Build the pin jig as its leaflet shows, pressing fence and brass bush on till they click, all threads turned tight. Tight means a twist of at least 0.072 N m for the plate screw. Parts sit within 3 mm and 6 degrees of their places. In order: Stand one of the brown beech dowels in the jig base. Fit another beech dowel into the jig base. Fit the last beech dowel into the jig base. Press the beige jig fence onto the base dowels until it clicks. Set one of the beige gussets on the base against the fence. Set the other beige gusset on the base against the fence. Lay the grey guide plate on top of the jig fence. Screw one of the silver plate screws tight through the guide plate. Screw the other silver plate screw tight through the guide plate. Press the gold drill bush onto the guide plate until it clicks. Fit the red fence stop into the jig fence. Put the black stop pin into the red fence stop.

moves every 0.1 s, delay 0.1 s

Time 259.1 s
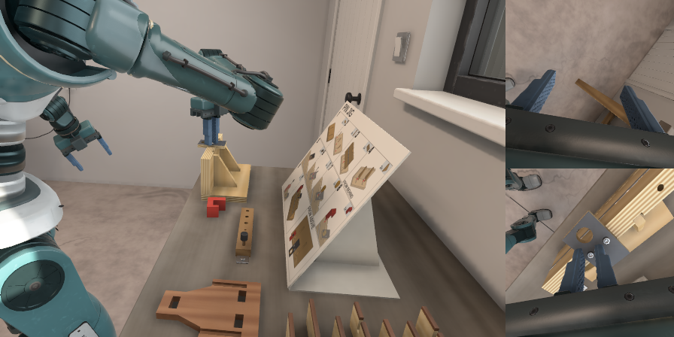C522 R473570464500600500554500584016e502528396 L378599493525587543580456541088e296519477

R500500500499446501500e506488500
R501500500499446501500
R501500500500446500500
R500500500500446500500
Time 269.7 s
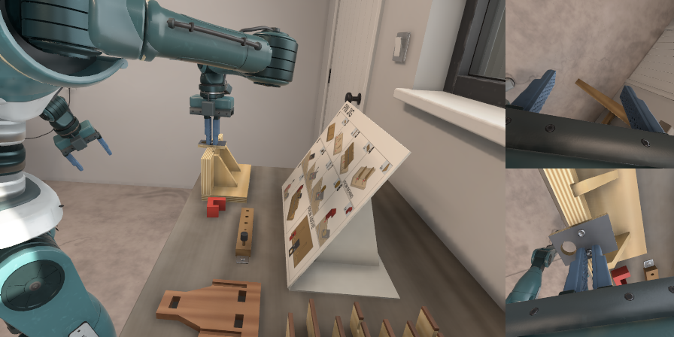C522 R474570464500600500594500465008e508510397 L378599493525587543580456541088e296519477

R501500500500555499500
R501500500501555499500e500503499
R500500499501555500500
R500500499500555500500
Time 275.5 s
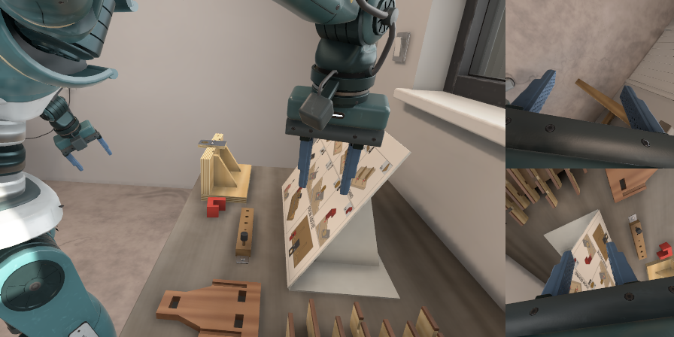C522 R531550345507598518401504515045e472479288 L378599493525587543580456541088e296519477

R546528477485473487500
R548527481485474487500e526511512
R548527481484474487500
R548526482484474487500
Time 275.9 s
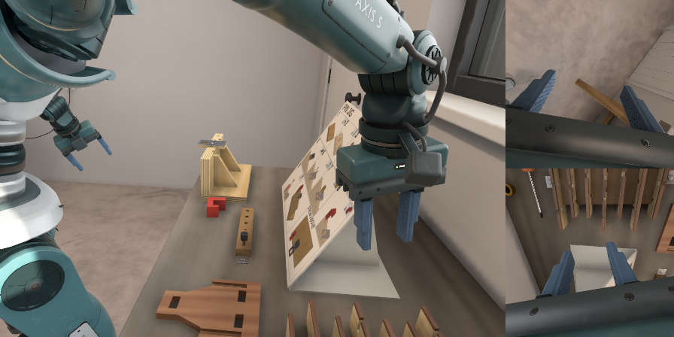C522 R547561335518598504404519479045e480482291 L378599493525587543580456541088e296519477

R548526484484475487500
R547525486483475487500
R546523487481476488500
R546522489480477488500
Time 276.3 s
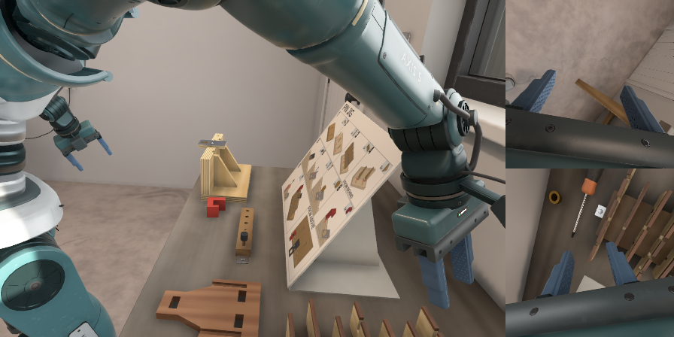C522 R567572326536593491423524441045e490486297 L378599493525587543580456541088e296519477

R546522490480477488500
R545521491481477488500
R542520492482478489500
R535516495484482490500
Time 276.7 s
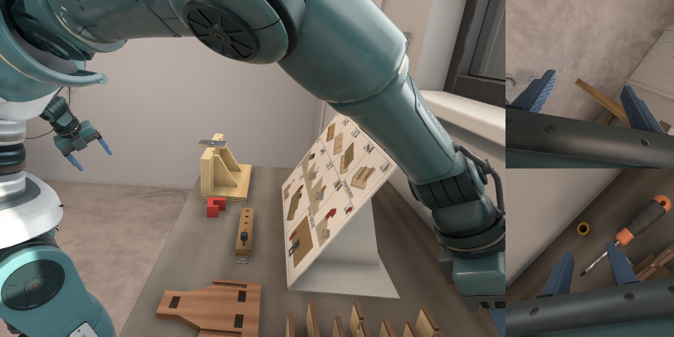C522 R587581320555581480451512414045e500494305 L378599493525587543580456541088e296519477

R526512497488487493500
R514507500494493496500
hold
R500501502500499499500
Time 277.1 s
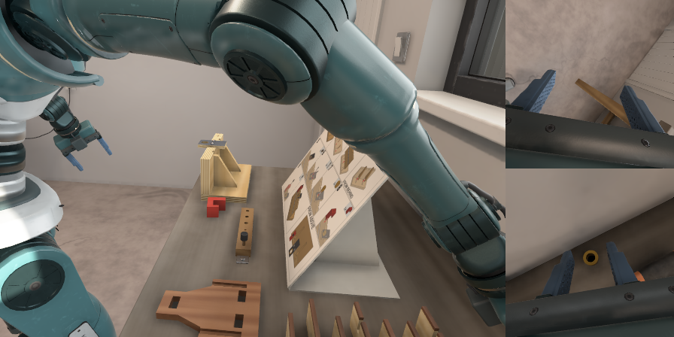C522 R598586317567571478469500405045e505500312 L378599493525587543580456541088e296519477

R500501502
hold
hold
hold
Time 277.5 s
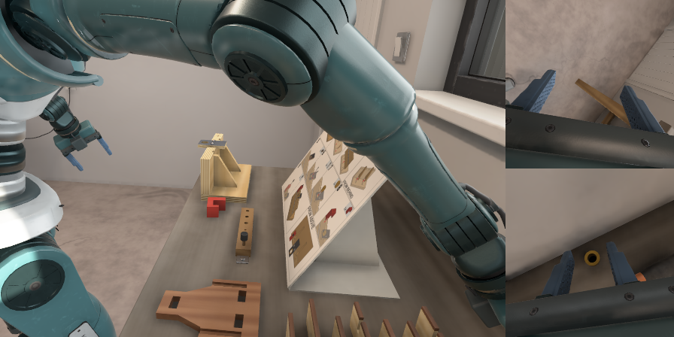C522 R598587317568571479470500405045e505501312 L378599493525587543580456541088e296519477

R502507501
R505514502
R505517501
R504516500
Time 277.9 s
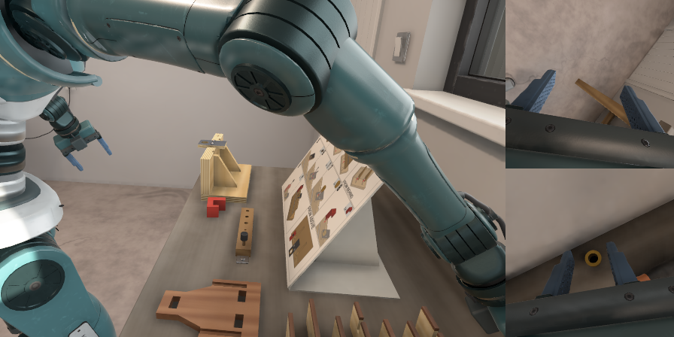C522 R599591317567571479470500405045e506503314 L378599493525587543580456541088e296519477

R503515499
R503514499
R502508500
hold
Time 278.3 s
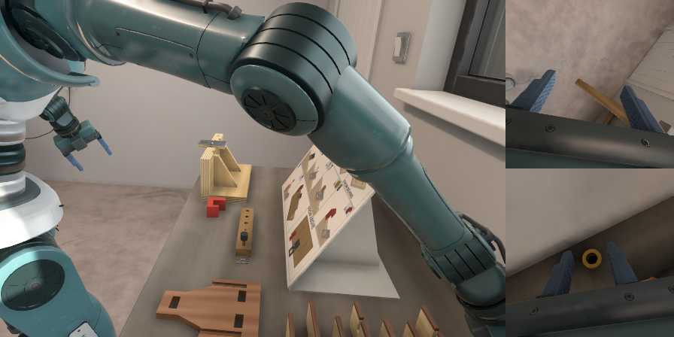C522 R601597317567571479470500405045e508508318 L378599493525587543580456541088e296519477

hold
R500500500500500500460
R500500500500500500460
R500500500500500500460
R500500499500500500465
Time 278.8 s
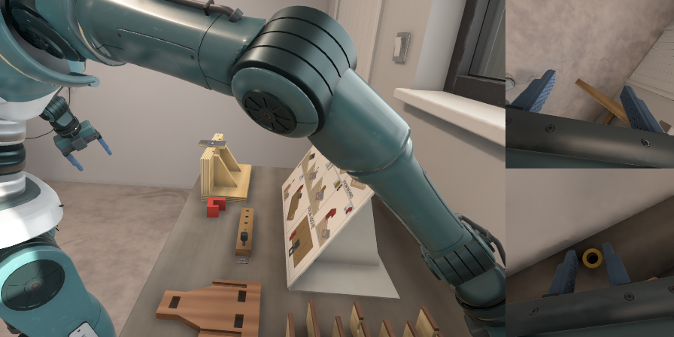C522 R601597317568571479470500405026e508508318 L378599493525587543580456541088e296519477

hold
hold
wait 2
R498488501
R495476502
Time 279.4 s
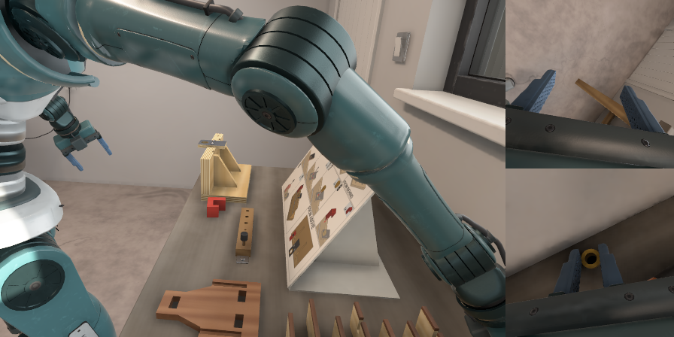C522 R601597317567571479470500405025e508507317 L378599493525587543580456541088e296519477

R489467503500499499500
R483464506501498498500
R476458509501497497500
R470454512500496497500e473472468
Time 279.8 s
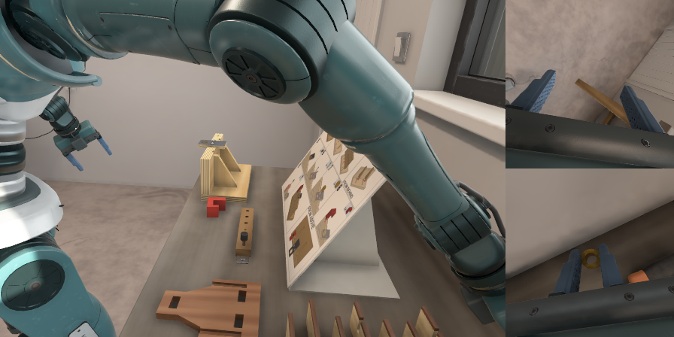C522 R595582319569569480472501404025e501495307 L378599493525587543580456541088e296519477

R467451513500496497500e468472469
R467451513501496496500e469475474
R467451513500495496500
R467451514500495497500
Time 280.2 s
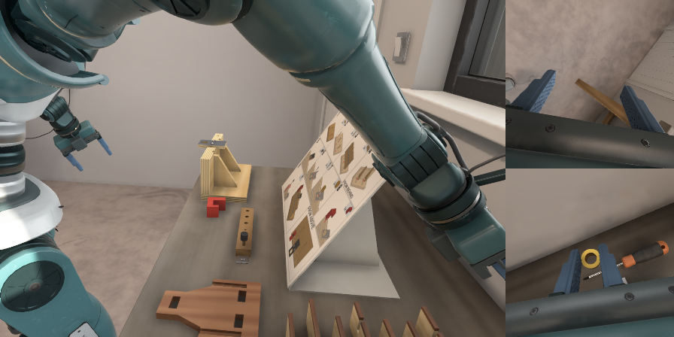C522 R583563324574566484477502403025e490486297 L378599493525587543580456541088e296519477

R467453519498492502500
R468456525496488507500e474473492
R468459530494484511500e479472498
R468460533493481514500e483472502
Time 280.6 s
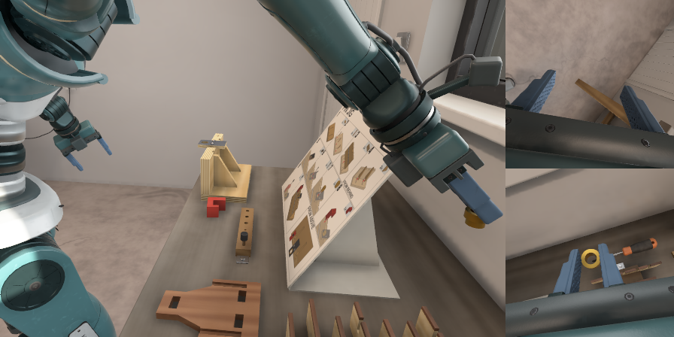C522 R568542333574567491490499401025e477474292 L378600493525587543580456541088e296519477

R467462536493480516500e489477505
R467467540495479516500e496487505
R466481548500478515500e505500502
R466494555506477515500
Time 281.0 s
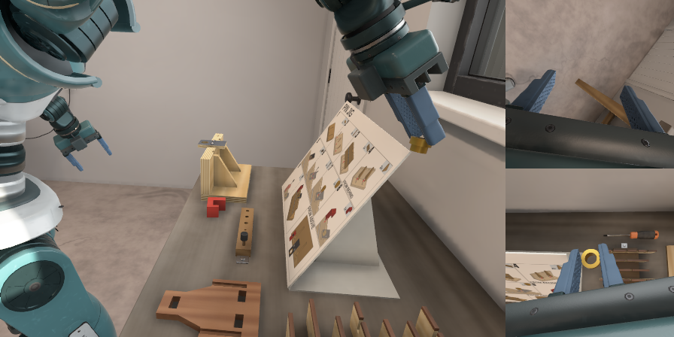C522 R554526349558581504520490402025e472465293 L378600493525587543580456541088e296519477

R466502558509477514500
R465505557509478511500
R464510555508481506500
R464514552508485502500
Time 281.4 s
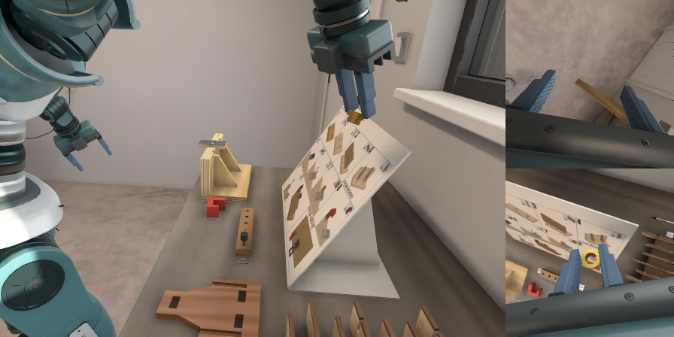C522 R540525373537588529552506415025e479470294 L378599493525587543580456541088e296519477

R464516550508487500500
R464517549507487500500
R463517549506486501500
R462516549505486501500
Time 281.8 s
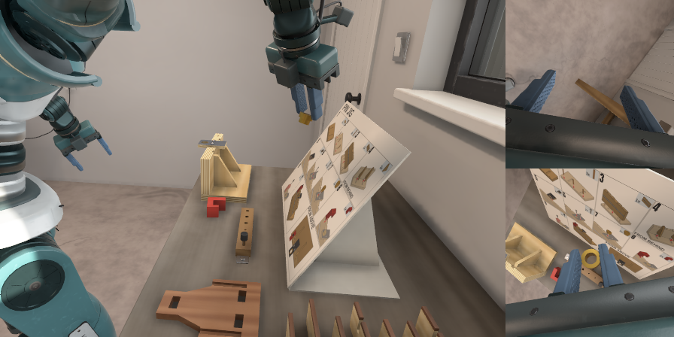C522 R523533399527584547571516431025e493481301 L378599493525587543580456541088e296519477

R461516548504487502500
R460516547504487503500
R460515546503486504500
R460515546503486503500
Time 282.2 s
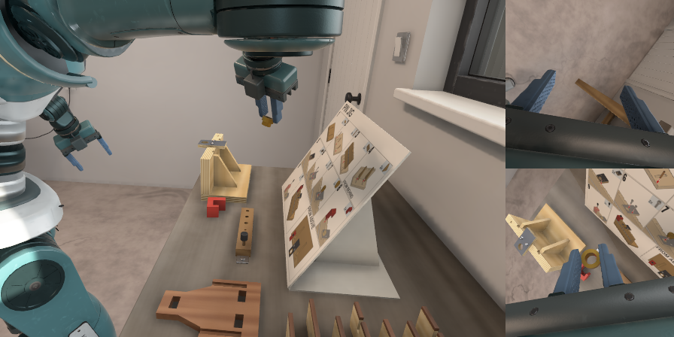C522 R508539417515582555581522446025e505496312 L378599493525587543580456541088e296519477

R460515546503486501500
R461516546504487498500e509543554
R461517546505487494500
R462517546506487490500
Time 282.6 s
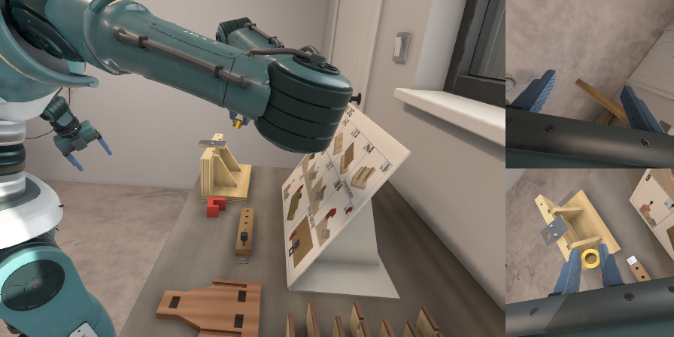C522 R492546438502580560590525464025e513519335 L378600493525587543580456541088e296519477

R463517546506488488500
R463517545506488487500
R466515541506489488500
R471515535506490490500
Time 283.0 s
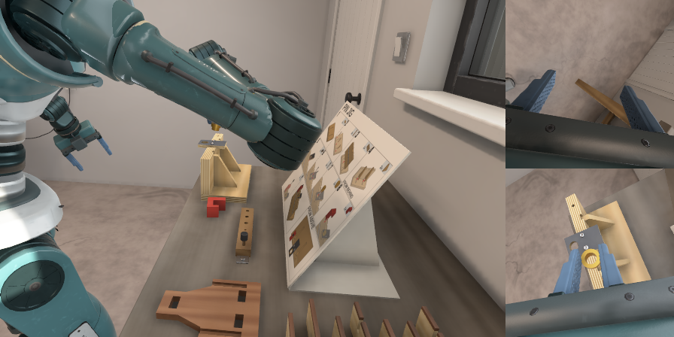C522 R476554459504574567598510484025e511533360 L378599493525587543580456541088e296519477

R482519522504494494500
R492521509502497498500
R498514501
R501504499500500500500
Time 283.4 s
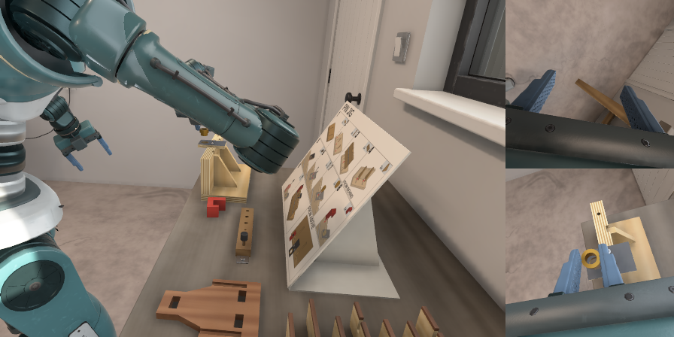C522 R468561470504570571600501494025e506539369 L378599493525587543580456541088e296519477

hold
R500500500
R500501500
R501505500
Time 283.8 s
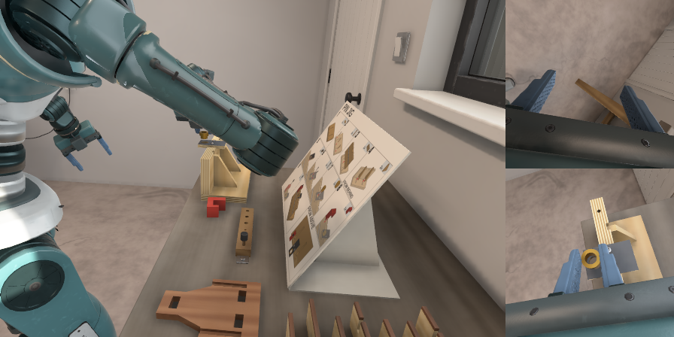C522 R468562470504570571600501494025e506540369 L378599493525587543580456541088e296519477

R502509499500499500500
R502508499
R501506499
R500505500
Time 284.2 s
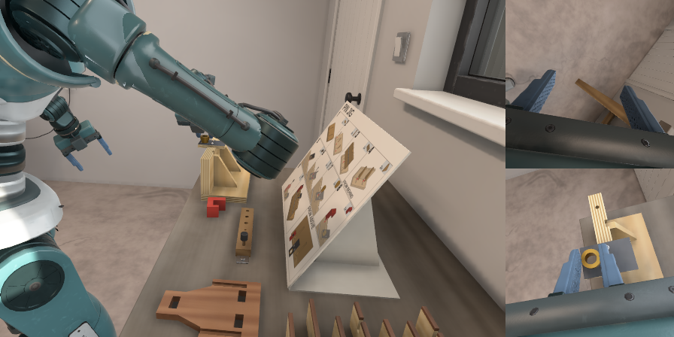C522 R469565469504570571600501494025e506540367 L378599493525587543580456541088e296519477

R500505500
hold
hold
hold
R501505500499500499500
